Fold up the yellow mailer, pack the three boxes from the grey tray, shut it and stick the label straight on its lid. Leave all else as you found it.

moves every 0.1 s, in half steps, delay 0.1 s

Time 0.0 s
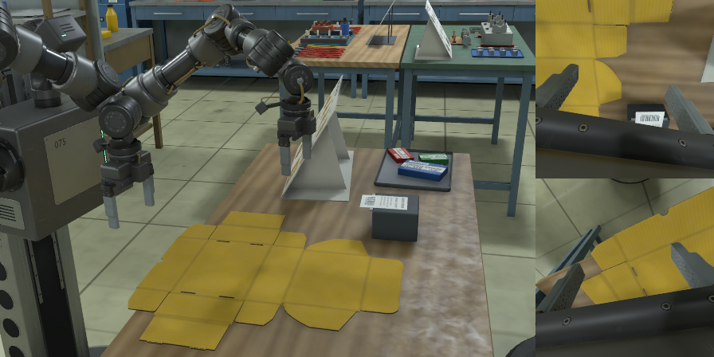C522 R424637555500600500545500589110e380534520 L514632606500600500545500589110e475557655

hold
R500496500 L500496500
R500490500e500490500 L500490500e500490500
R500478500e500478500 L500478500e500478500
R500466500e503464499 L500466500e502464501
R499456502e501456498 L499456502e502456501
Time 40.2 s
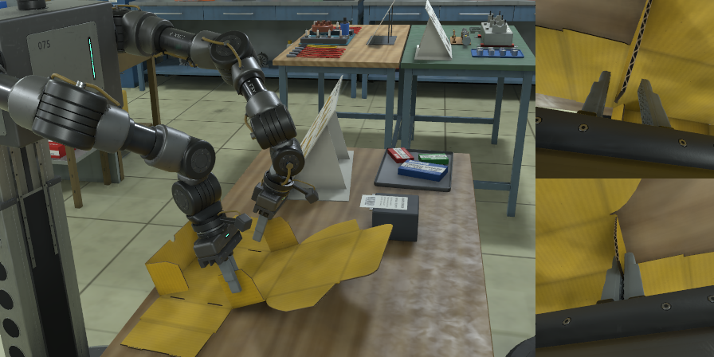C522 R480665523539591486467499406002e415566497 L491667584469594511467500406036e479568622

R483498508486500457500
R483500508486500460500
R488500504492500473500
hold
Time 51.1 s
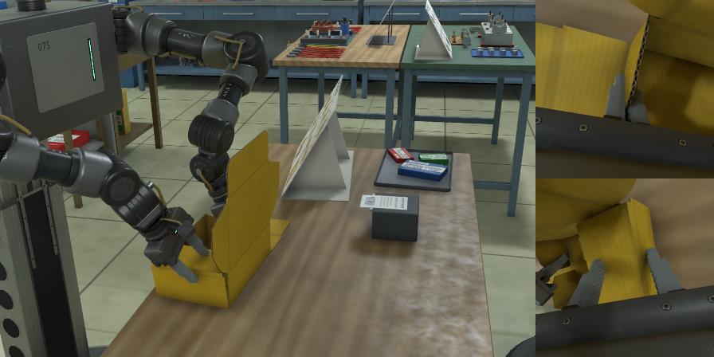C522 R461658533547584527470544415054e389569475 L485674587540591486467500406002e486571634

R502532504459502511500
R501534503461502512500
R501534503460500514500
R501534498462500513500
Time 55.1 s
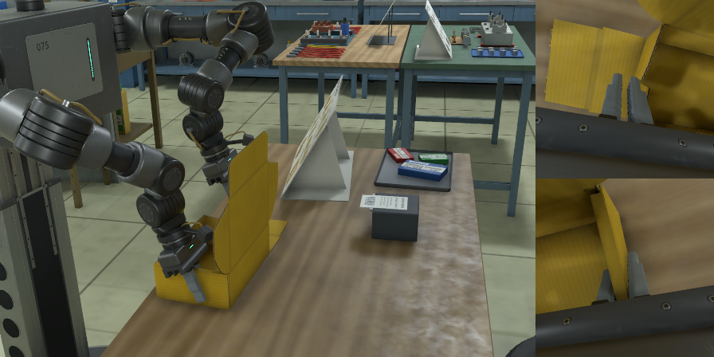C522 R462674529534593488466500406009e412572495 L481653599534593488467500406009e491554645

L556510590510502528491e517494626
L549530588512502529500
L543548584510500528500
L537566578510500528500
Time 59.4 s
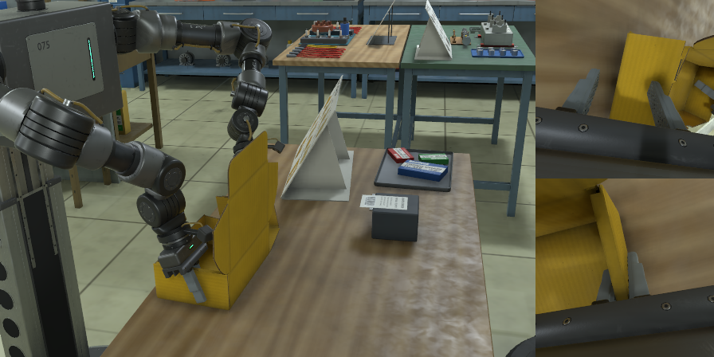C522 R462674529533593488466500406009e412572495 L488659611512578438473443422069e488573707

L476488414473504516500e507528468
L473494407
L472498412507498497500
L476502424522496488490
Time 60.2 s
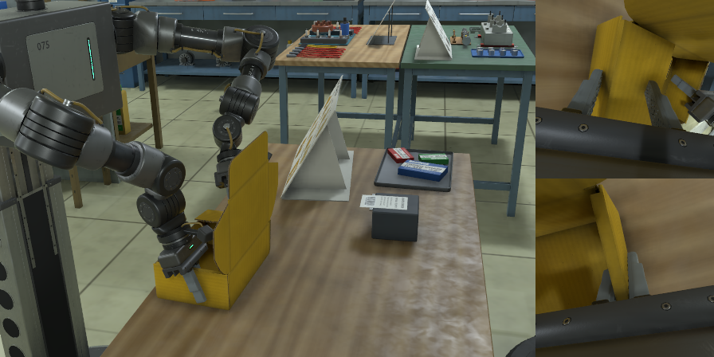C522 R462674529533593488466500406009e412572495 L479657585516582445472450418054e494572675

L501528491541496482500e495464362
L504534493541498482500e484472362
L505536496541498482500
L505536496540498483500
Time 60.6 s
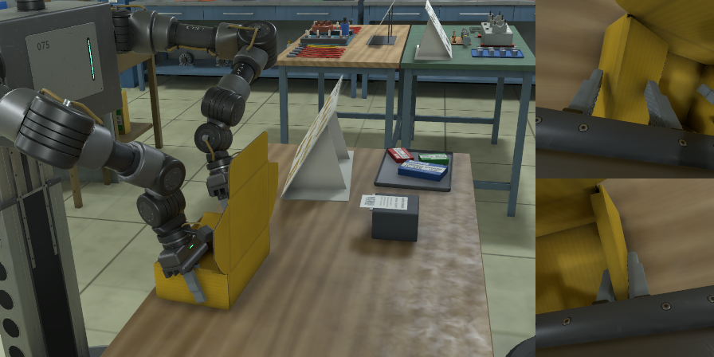C522 R462674529533593488466500406009e412572495 L479662583527590466469475408054e492567650

L504536498540498486500
L508536503538500487500
L521528516526500491500
L531520525
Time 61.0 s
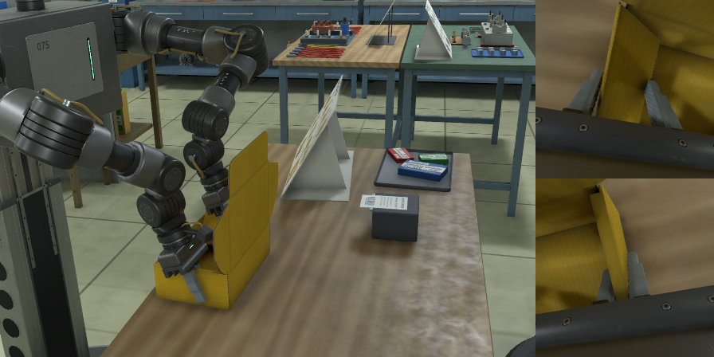C522 R462674529533593488466500406009e412572495 L479667583535593485468497405054e487567635

L531512523
hold
hold
L507502500501500498460
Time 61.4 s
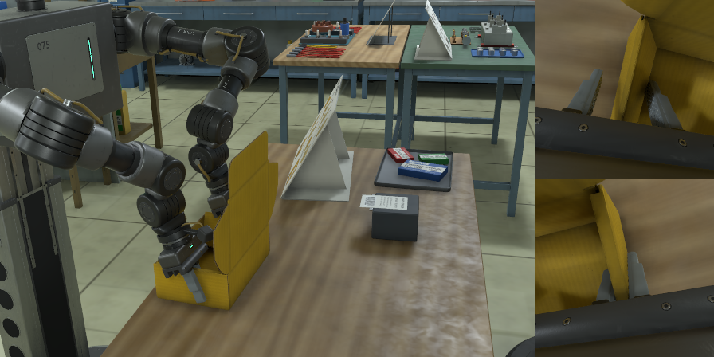C522 R462674529533593488466500406009e412572495 L482669587535593487468499405055e487568635

L507502500501500498460
L507502500500500500460
L506502502502500501460
L508502506503498499470
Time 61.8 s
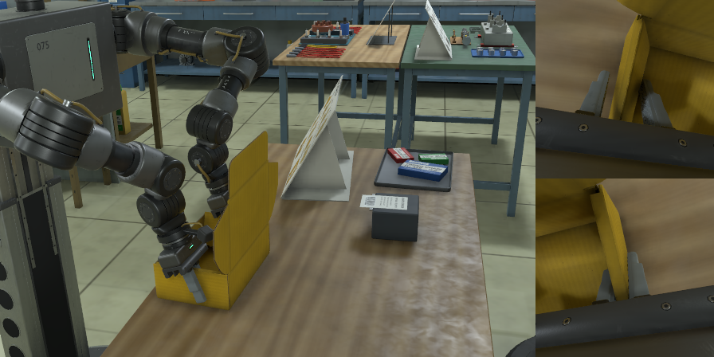C522 R462674529534593489466501406009e412572495 L482669586535593487467499405024e487568635

R501526496
L506500502
hold
L506504499
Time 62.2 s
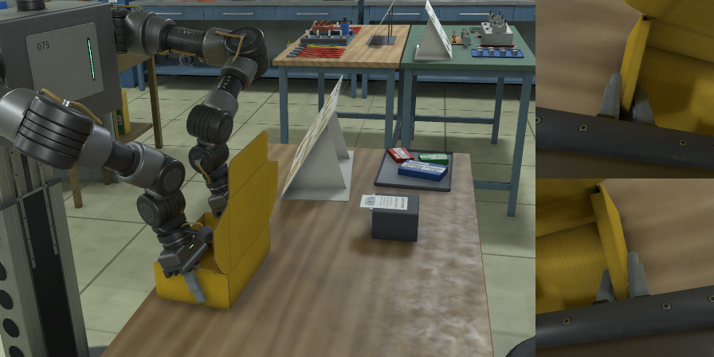C522 R462674529534593489466501406009e412572495 L483669587536593488468500405011e487568635

L506516499500500500497
L506528499
L506534499
L504542501
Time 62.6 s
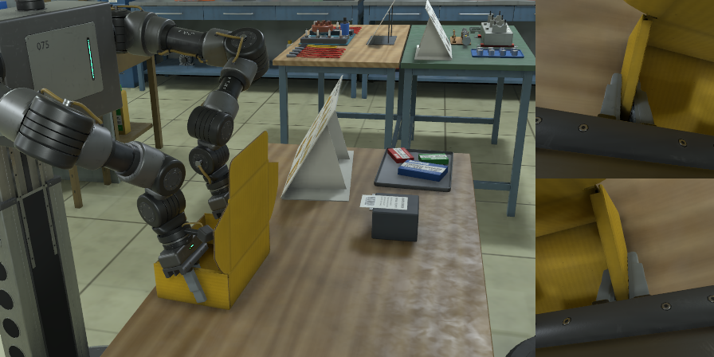C522 R462674529533593488466500406009e412572495 L483671587536592487468499405010e487570636

L504544501
L503540499
hold
R502526497498500496515 L506532499499500497514
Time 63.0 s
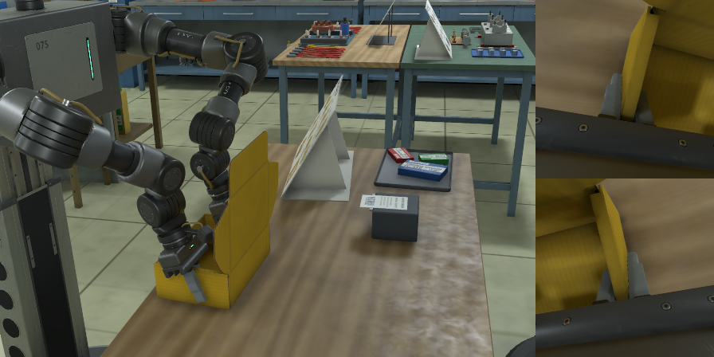C522 R462674529533593488466500406009e412572495 L483674587534593488468500405010e486572636

hold
hold
R501526496499500494500
hold
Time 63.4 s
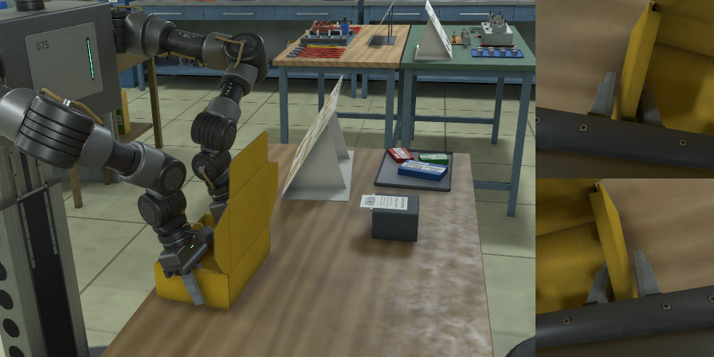C522 R462674529532594488466500406024e413572495 L482674587532594489468500405024e487572636

L508524498498500492500
hold
R502524497 L508526498
R502526497 L511526498
hold
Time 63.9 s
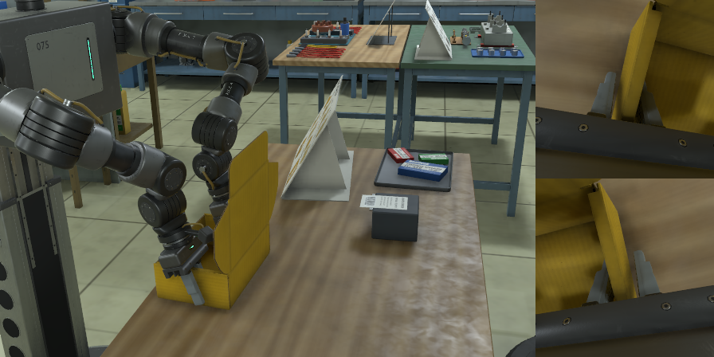C522 R462674529532594488466500406024e413572495 L482674587531594489468499405024e487572636

hold
R501498498 L508500498498500489503e496494488
R499470502496498492500 L504470498
R491434506494498491500 L494434498501502488500
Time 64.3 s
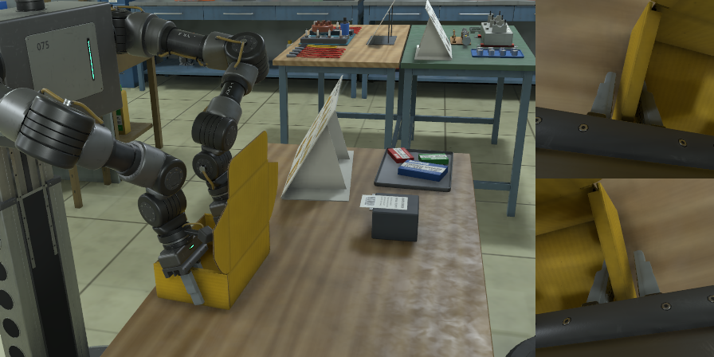C522 R462673529532594488466499406024e412571495 L483673587533594489468500405027e487570636

R479406510492498494500e506430494 L479406503504502491500
R470392513492498497500e508414503 L467392509507500493500
R470400513493500500489 L469400511508500496486e484412466
R483436508 L481436507e486434474
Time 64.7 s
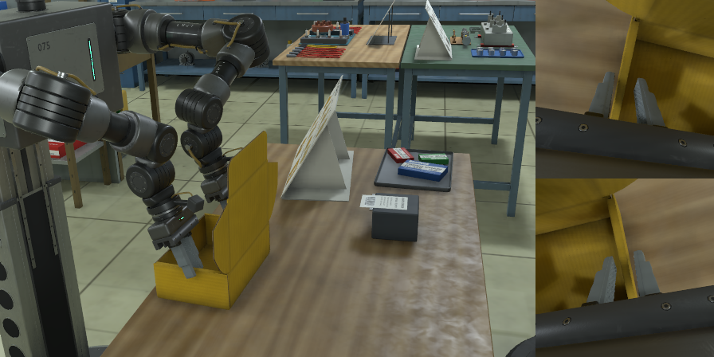C522 R458656531535592484467496406024e413560494 L478657588537593491467504406027e486560633

R493478503498500503478 L493478503503500499473
R500512500 L500514500
R502526501 L500528500
R499536502 L500536500
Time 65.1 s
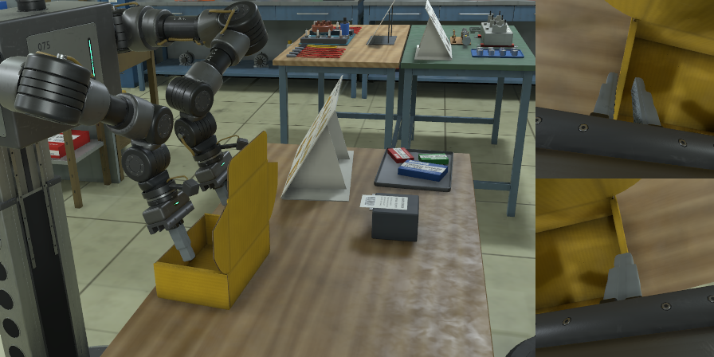C522 R457653531533593483467495406000e414555496 L477653588537593492467505406005e485554629

R499536502 L499534502
R498526499 L499524502
R499518497500500500500 L499520502
R499518497
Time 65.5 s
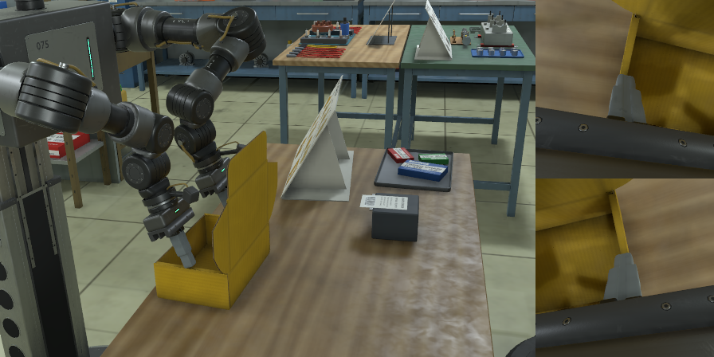C522 R456656532535592483467495406000e414558496 L477656588538592492467505406000e485556629

hold
hold
hold
R498488499 L501492503
R491460499502502504521 L497466508502500504511
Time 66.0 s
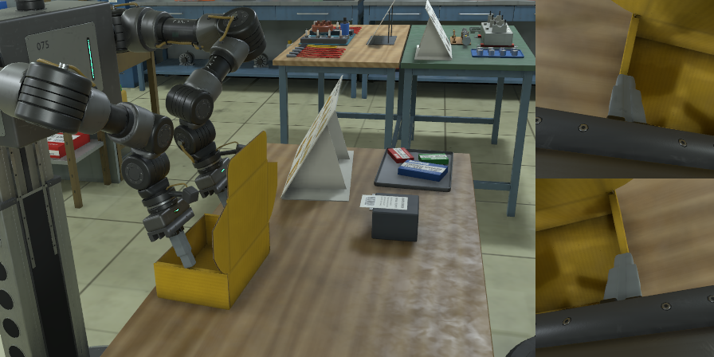C522 R456655532535592483467495406000e414557496 L477656588539592492467505406000e484556629

R467444507507514507500 L491448528502504508500
R431452517511524512540 L474448557501508513526
R407468524512532515534e497464501 L465460582502510516500
R403478527513534516540 L461472594502512518515e528472584
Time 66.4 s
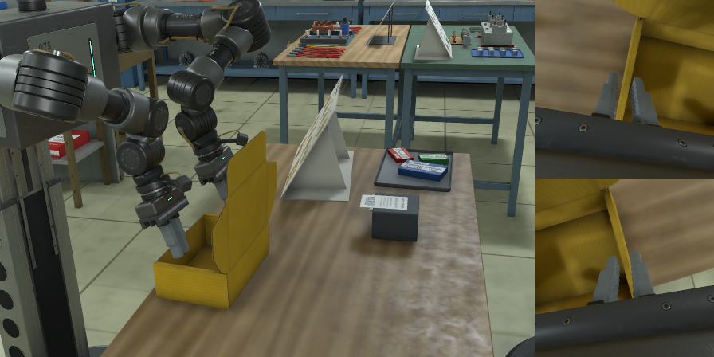C522 R450648532530594484460497408023e413551495 L475648593534594492464505407025e487550635

R404484525515536517527 L463478595503514521500e526474592
R409486521515534517500 L465480589503514521500
R436492513508522513500 L473488562
R469496506503510507500
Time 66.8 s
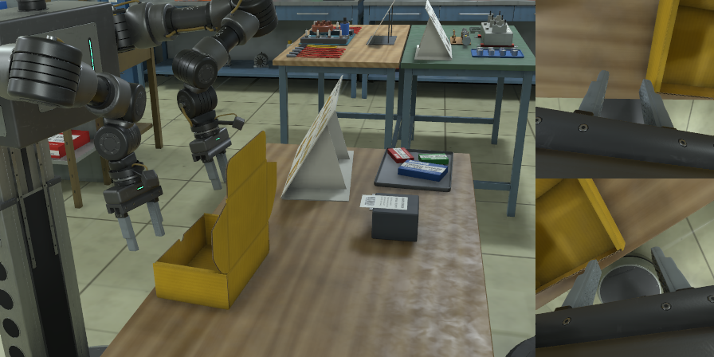C522 R431644538516598489439500421065e412546494 L467643612520598490455500410040e492544654

hold
hold
R501502498502500501500
hold
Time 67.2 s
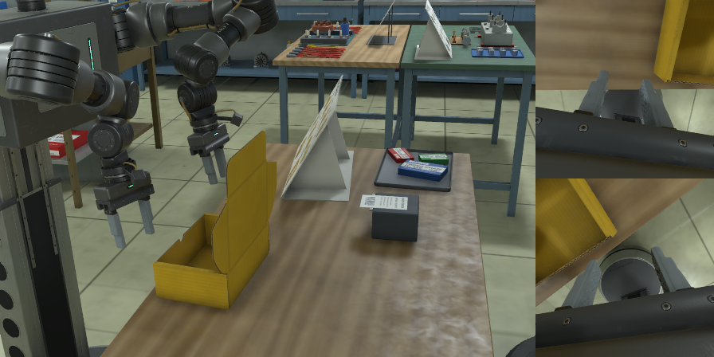C522 R429644538514598489438500422065e412546494 L466642614519598491455500411040e492544655

L498500503
L497500505
hold
L499500502
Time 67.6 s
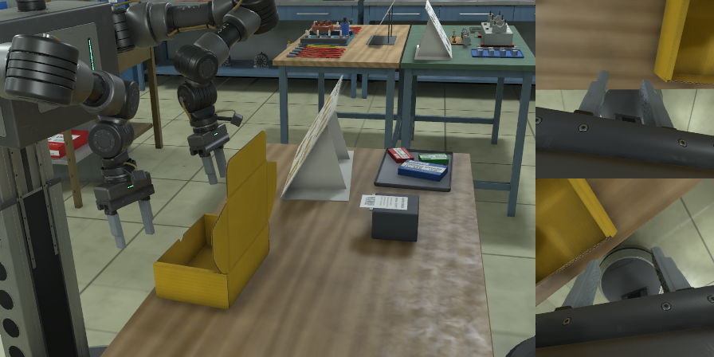C522 R429643538514598489438500422065e412546494 L466642614519598491455500411040e492544655

hold
hold
hold
L500500500 B500500504
B500500510
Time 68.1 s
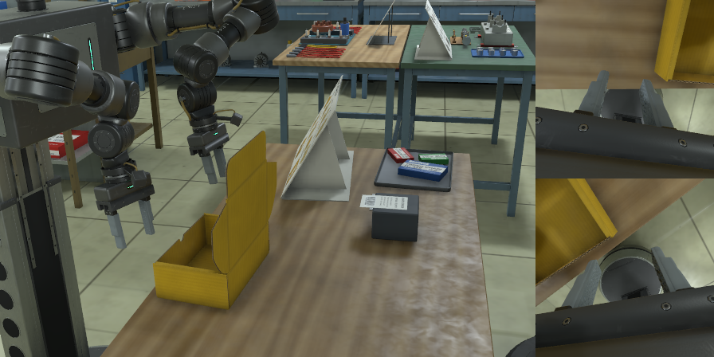C522 R429644538514598489438500422065e412546494 L466642615519598491455500411040e492544655

B500500517
B500500524
L501500503 B500500531
B500500537
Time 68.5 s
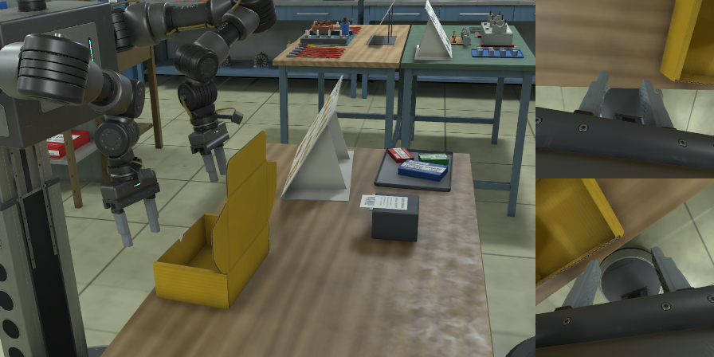C522 R432644541514598490441500419065e417546496 L466642619519598492459500409040e491544660

B500500542
R501500503 B500500547
L499500502 B500500553
B500500559
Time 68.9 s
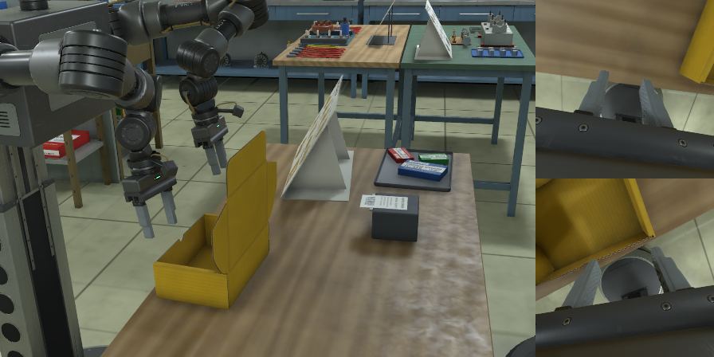C522 R443644552515598492452500412065e436546507 L466642634520598494472500404040e483544681

B500500564
B500500569
B500500572
B500500576
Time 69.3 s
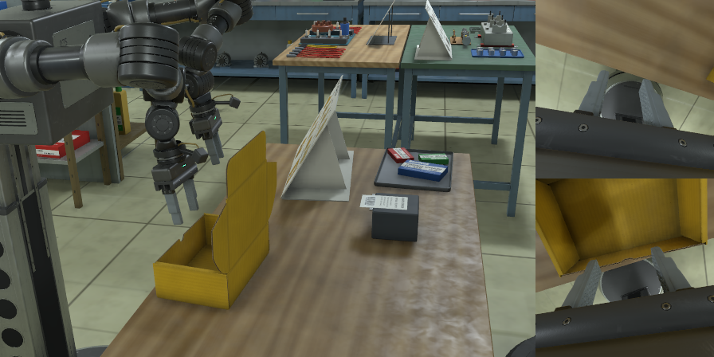C522 R454644570516598495469500405065e457546525 L462642655521598498490500401040e470544705

L499500502 B500500579
B500500582
B500500586
B500500587
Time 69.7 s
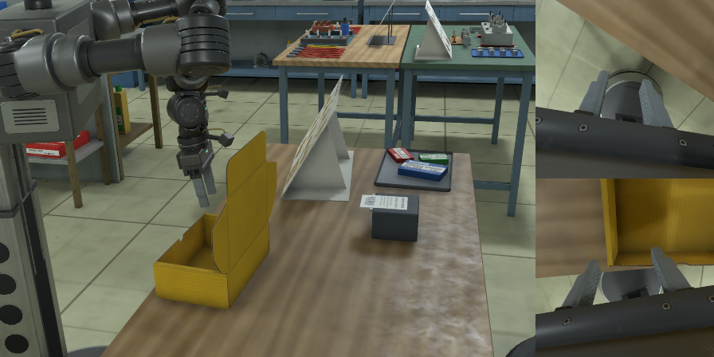C522 R463644591517598498489500401065e472546544 L453642675521598502510500400040e454544723

R499500502 B500500589
B500500589
B500500591
B500500591
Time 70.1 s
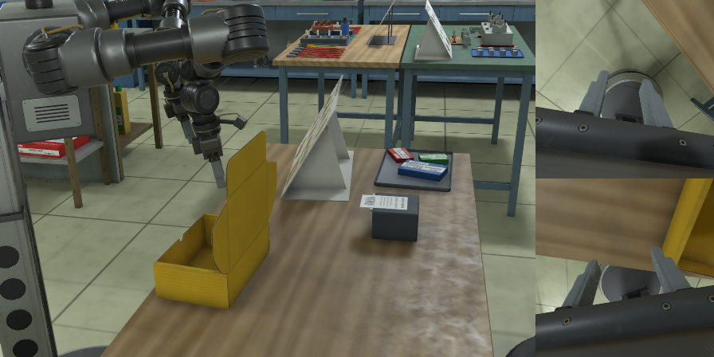C522 R467644619517599502514500401065e488546576 L437643698520598507534500406040e426544745

R500498500 B500500591
B500500590
B500500589
B500500587
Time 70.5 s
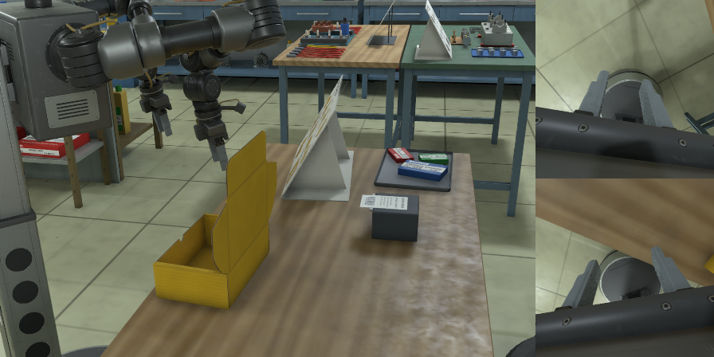C522 R465644648516599507539500408065e495546611 L415643716517598512557500418040e392544759

B500500584
B500500582
B500500577
B500500573
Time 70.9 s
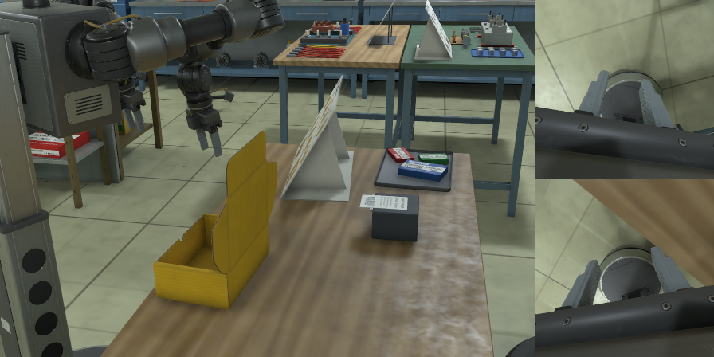C522 R454644676514598511562500422065e493546653 L387642729513598516577500436040e350544764

B500500569
B500500566
B500500561
R501500498 B500500556
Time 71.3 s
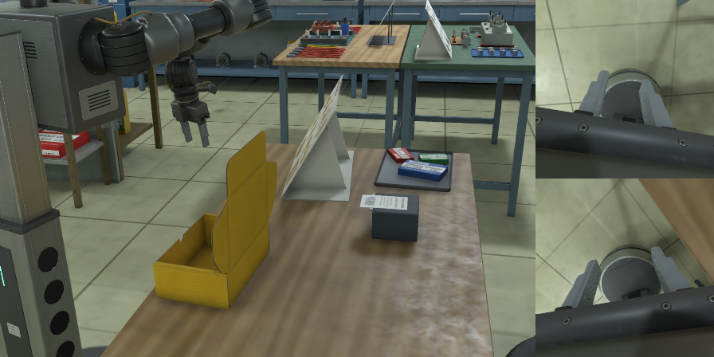C522 R442644694511598513576500435065e484546678 L366642733510598519588500453040e324544760

B500500550
L503500499 B500500544
B500500539
R501500498 B500500532
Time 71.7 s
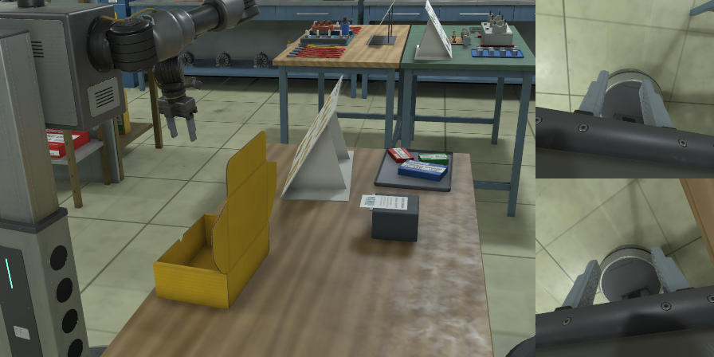C522 R432644704510598514584500446065e478546692 L352642734507598520593500464040e309544756

B500500526
R501500498 B500500520
B500500514
R501500498 L503500499
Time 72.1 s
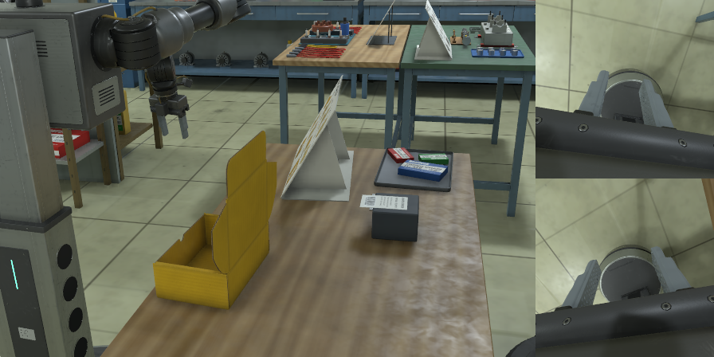C522 R425644710508598515588500452065e472546701 L343643733506598520596500472040e299544752

hold
hold
hold
hold
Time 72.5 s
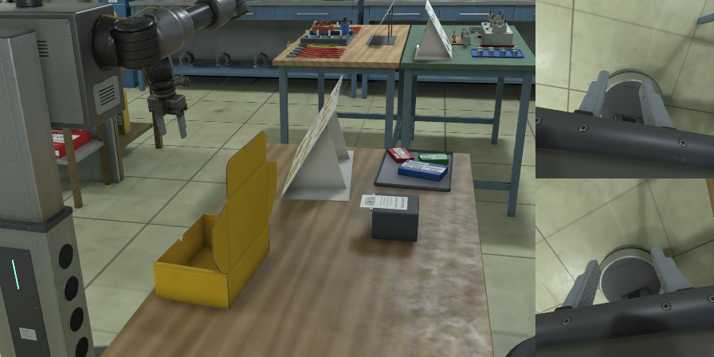C522 R424644711508598515589500453065e471546702 L342643733506598520596500473040e298544751

hold
B501500500
B505500498
B513500494
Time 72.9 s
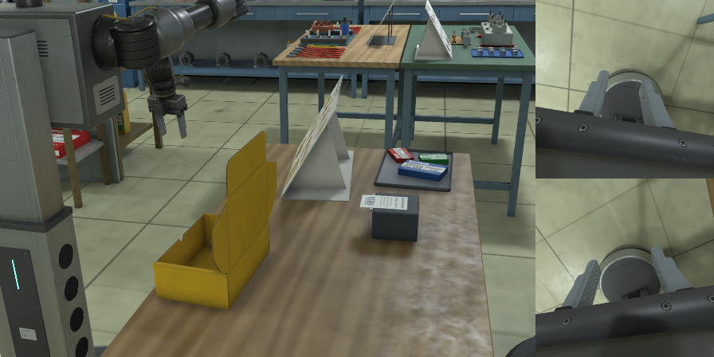C522 R424644711508598515588500453065e471546702 L342643733506598520596500473040e298544751

B522500490
B531500486
B539499482
B547499478
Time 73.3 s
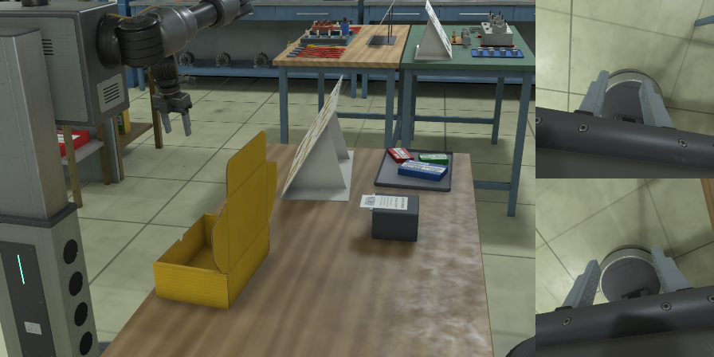C522 R430643718509598515587500451065e478546710 L348642743506598520595500470040e306544765

B553499476
B559499475
B564498471
B569498469
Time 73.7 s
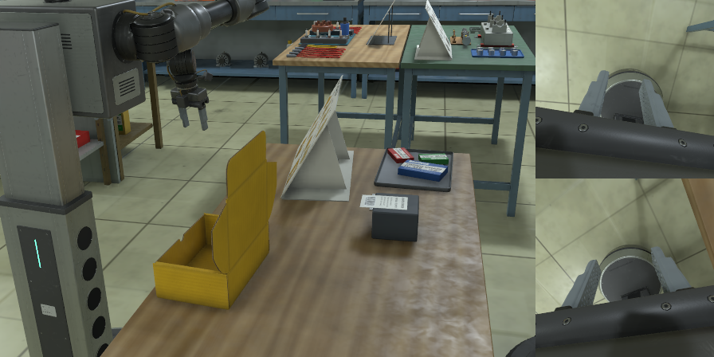C522 R441643731510598515584500446065e487546719 L361642761507598520593500464040e319544783

R504502501 B572498468
L504500501 B574498468
B574498467
B575498467
